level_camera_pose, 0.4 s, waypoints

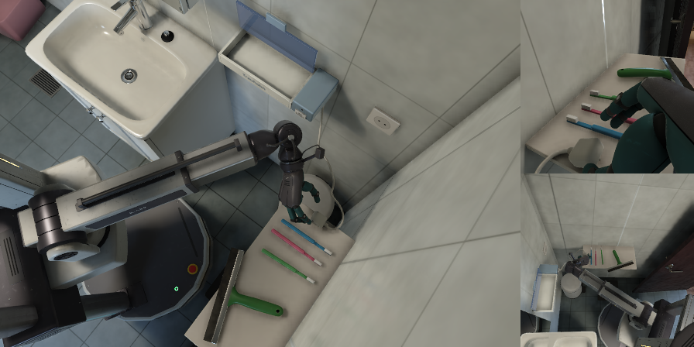R 134 1033 183, 57 73 -37, -48 -7 -88, 54, tips 15 13 122, 24 82 123, 6 82 123, -9 31 79, -18 32 71. Camera 1105, -1 96 27, 100 1 0
R533758296557573463452493412054t500500500i500500500m500500500r500500500l500500500

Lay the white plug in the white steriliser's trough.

R539767292557573463452493412046t500504500i500496500m500494500r500500499
